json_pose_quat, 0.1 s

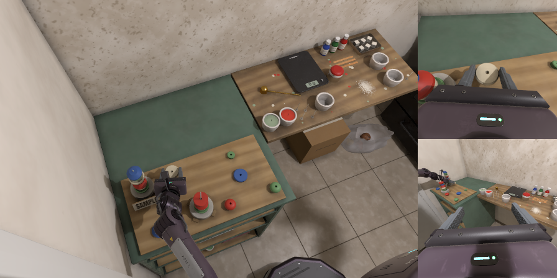R 313 -479 1127, 79 58 -22, 60 -80 2, 110. L 712 387 918, 78 -29 -55, -35 -94 0, 55. Base. Camera 245 452 2033, 42 -20 -88, -42 -91 0
{"right": {"position": [0.313, -0.479, 1.127], "rotation": [0.188, -0.737, -0.253, -0.597], "gripper": 0.110}, "left": {"position": [0.712, 0.387, 0.918], "rotation": [0.085, 0.866, -0.156, 0.467], "gripper": 0.055}, "base": [0.000, 0.000, 0.000]}

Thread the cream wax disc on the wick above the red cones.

{"right": {"rotation": [0.187, -0.738, -0.253, -0.597]}, "left": {"position": [0.683, 0.397, 0.954], "rotation": [0.077, 0.867, -0.145, 0.471], "gripper": 0.045}}
